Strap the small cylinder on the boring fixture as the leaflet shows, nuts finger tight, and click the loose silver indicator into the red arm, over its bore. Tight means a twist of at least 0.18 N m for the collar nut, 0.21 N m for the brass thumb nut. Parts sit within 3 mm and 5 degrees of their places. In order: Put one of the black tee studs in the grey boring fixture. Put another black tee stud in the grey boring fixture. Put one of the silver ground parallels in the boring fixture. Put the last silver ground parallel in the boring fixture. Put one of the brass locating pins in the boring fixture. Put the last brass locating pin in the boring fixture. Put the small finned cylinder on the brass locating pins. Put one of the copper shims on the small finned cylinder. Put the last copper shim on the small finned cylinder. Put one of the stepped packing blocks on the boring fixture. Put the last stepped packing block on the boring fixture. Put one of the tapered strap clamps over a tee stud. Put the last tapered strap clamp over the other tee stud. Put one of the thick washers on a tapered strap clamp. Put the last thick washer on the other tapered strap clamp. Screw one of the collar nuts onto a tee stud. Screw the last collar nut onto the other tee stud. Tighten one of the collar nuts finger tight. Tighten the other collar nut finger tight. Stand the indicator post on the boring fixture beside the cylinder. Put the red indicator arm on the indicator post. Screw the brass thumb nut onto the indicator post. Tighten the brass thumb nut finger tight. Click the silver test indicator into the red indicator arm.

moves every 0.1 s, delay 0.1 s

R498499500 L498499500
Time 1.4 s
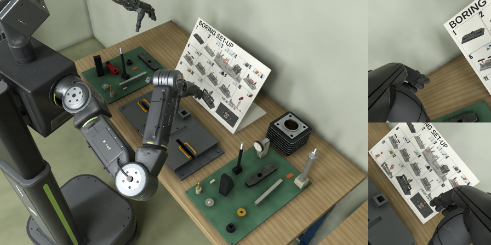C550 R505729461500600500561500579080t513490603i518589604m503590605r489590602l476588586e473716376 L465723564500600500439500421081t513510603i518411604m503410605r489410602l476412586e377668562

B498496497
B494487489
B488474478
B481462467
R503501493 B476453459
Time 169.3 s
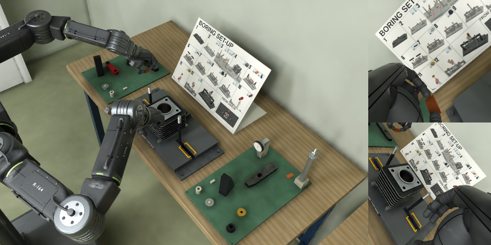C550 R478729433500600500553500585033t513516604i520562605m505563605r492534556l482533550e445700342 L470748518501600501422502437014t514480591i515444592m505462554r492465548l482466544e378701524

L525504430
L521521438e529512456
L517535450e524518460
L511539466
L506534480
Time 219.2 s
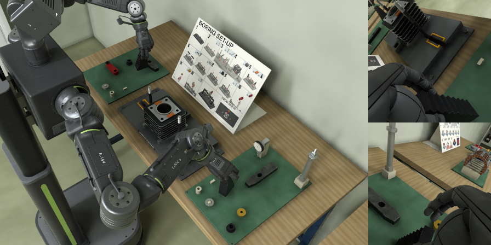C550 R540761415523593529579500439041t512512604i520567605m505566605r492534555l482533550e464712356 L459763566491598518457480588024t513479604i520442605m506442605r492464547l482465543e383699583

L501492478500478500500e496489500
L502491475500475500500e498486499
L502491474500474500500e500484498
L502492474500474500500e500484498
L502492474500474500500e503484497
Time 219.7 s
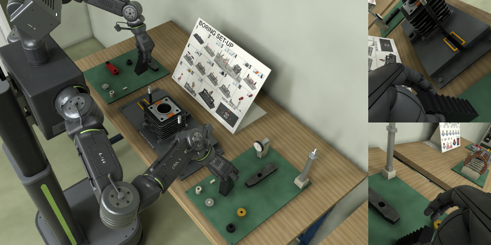C550 R540761415523593529579500439041t512512604i520567605m505566605r492534555l482533550e464712356 L460761557486598515432480570024t513479604i520442605m506442605r492464547l482465543e381694583

L502492474500473500500e505483496
L501492474500473500500e507482495
L501492474500473500500e508480494
L501491474500473499500e510481493
L502491474500473499500e513481492
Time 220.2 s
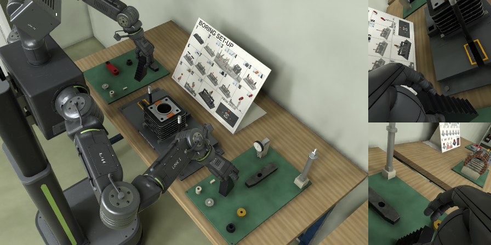C550 R540761415523593529579500439041t512512604i520567605m505566605r492534555l482533550e464712357 L461760547482598509412479542024t513479604i520442605m506442605r492464547l482465543e384687581

L502491474500473499500e515483491
L502491474500473500500e518484490
L501492475500473500500e518486490
L501492474499473500500e520488489
L501492475499473500500e522488487
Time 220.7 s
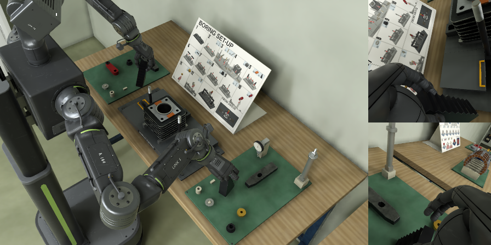C550 R540761415523593529579500439041t512512604i520567605m505566605r492534555l482533550e464712357 L462757537480598503402480508024t513479604i520442605m506442605r492464547l482465543e390682578

L502492475499473500500
L501492475500473500500
L502492474500473499500
L501491474500473499500
L501492475500473499500
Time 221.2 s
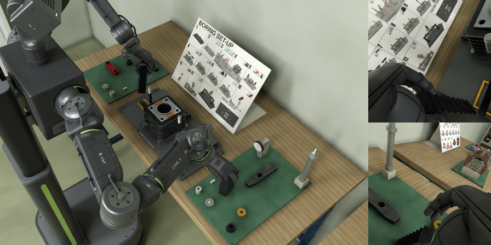C550 R540761415523593529579500439041t512512604i520567605m505566605r492534555l482533550e464712357 L463756527481598495406480474024t513479604i520442605m506442605r492464547l482465543e399678573

L501492475500473500500
L501493475500474500500e529492477
L501495475500475500500e530487472
L500502480500480500500e526486472
L500509487500486500500e521492478
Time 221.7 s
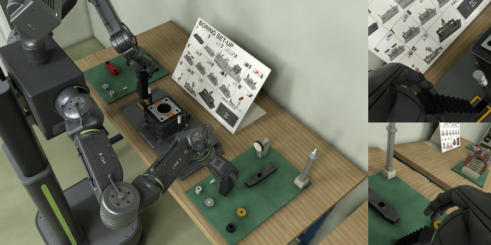C550 R540761415523593529579500439041t512512604i520567605m505566605r492534555l482533550e464712357 L464755518484598489420480444024t513479604i520442605m506442605r492464547l482465543e410674564

L499510494e513498487
Le507500493
hold
L498498500
hold
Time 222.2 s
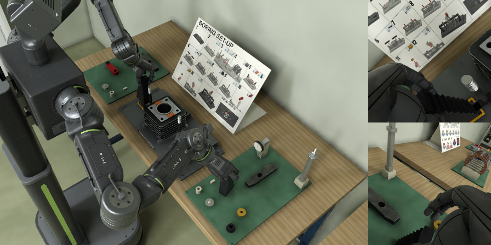C550 R540761415523593529579500439041t512512604i520567605m505566605r492534555l482533550e465712357 L464758516484598488424480438024t513479604i520442605m506442605r492464547l482465543e413674561

hold
L498503500
L498508500
L498514500
L499515501
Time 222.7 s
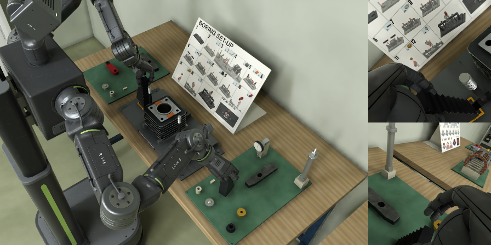C550 R540761415523593529579500439041t512512604i520567605m505566605r492534555l482533550e464712357 L464760516484598488424480438024t513479604i520442605m506442605r492464547l482465543e414675561

L499514501
L499511500
L500507499
L502503498
L504500498
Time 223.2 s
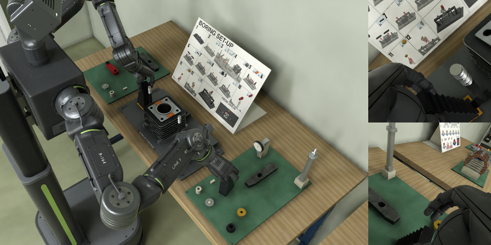C550 R540761415523593529579500439041t512512604i520567605m505566605r492534555l482533550e464712357 L465766516484598488424480439024t513479604i520442605m506442605r492464547l482465543e417679561

L505498498499501499500
L503498502497501498500
L500499505495500496500
L498501509493500495500e487505513
L497501510493500494500
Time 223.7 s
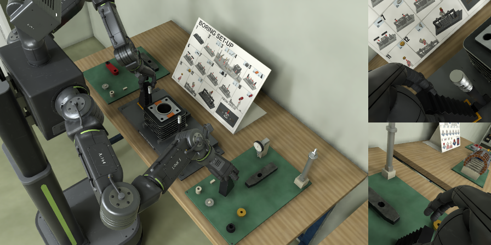C550 R540761415523593530579500439041t512512604i520567605m505566605r492534555l482533550e465712357 L466766517487598484423480440024t512479604i520442605m506442605r492464547l482465543e415680563

L497500509494500495500
L496499506t505472489i499514496m498515494
L494499501501500494500
L491499497505500491500
L487500493509500488500
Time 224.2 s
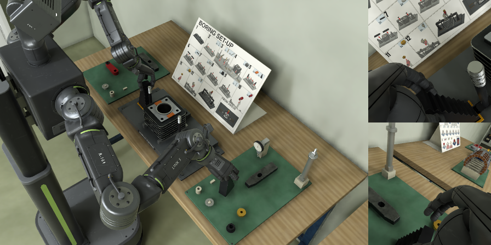C550 R540761415523593530579500439041t512512604i520567605m505566605r492534555l482533550e465712357 L465767518494598481421484440024t513479604i520442605m504442605r492464547l482465543e411682567

L485501491510500487500
L487501493507500490500
L491501495504500493500
hold
hold
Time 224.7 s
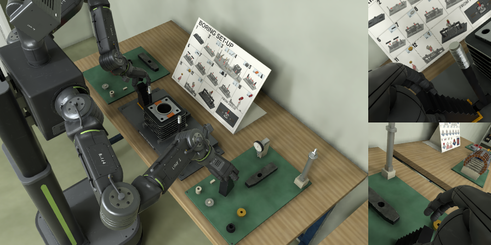C550 R540761415523593530579500439041t512512604i520567605m505566605r492534555l482533550e465712357 L462767516506599490420499440024t513479604i521442605m504442605r492464547l482465543e414683565

hold
hold
L499497500
Lt502472489m500513495
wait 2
L498497500
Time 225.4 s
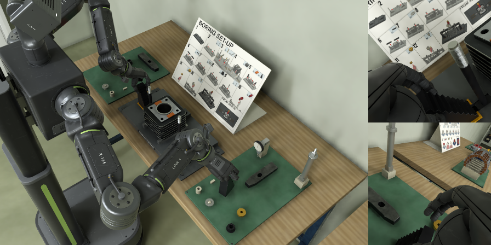C550 R540761415523593529579500439041t512512604i520567605m505566605r492534555l482533550e465712357 L462767516506599490420499440024t513479604i521442605m505442605r492464547l482465543e414683565

hold
hold
hold
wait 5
R499504499 L498501500500499500500t501484495i499508498m499508497
R499511499 L498503501t500498500i500501500m500501500
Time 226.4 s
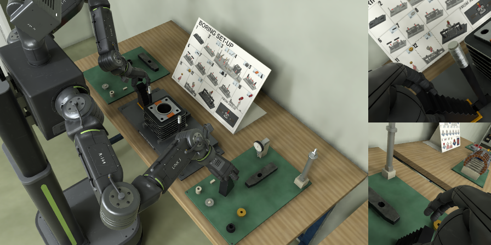C550 R540761415523593530579500439041t512512604i520567605m505566605r492534555l482533550e465712357 L461767516506599490420499440025t513479604i521442605m505442605r492464547l482465543e414683565

R500521498500499500500 Lt500501500i500499500m500499500
R501528498 L498503501t500501500i500498500m500498500
R501529498 Lt500501500i500498500m500498500
R500527498t500503500i500497500m500498500 Lt500502500i500497500m500497500
R499522499t500506500i500495500m500496500 Lt500507500i500493500m500493500r500501502l500501502
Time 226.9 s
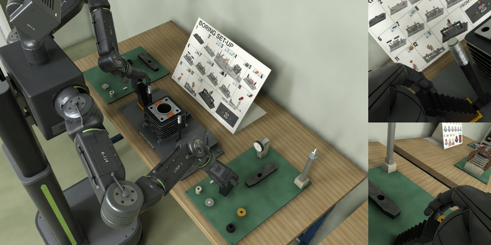C550 R540771414522593530580500439041t512513604i520566605m505566605r492534555l482533550e466711357 L461768516506599490421499439031t513482605i521439606m505439605r492464547l482465543e415684565

R499517499500500499500 L499498500i500495500m500495500r500502505l500502504
R499511500t500504500i500495500m500496500 L499493500t500504500i499497500r500500504l500501503
Rt500504500i500495500m500496500 L499485500r500500502
Ri500495500m500496500 L498473500r500500502l500500501e491476497
Rt500499500i500495500m500496500 L498464500m501500500l500500501e488460491
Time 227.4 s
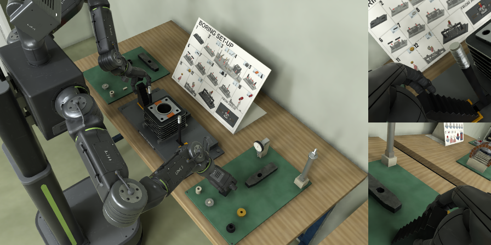C550 R541776414523593530580500439028t512519605i520559606m505559605r492534555l482533550e468711358 L461763516506599490421499439041t513488605i520434606m505434605r492466552l482467547e413682565

Ri501500500m500496501 L498462500e486458490
Rt501505499i500497499m500499500 L499466500t500499500r500500502l500500501
Rt501517496i499491498m500494498r500500498l500500498 L499477500r500500503l501501503
R498499501t502527491i498486496m499489495l501500498
Rt503529489i498484495m499487494r500500497
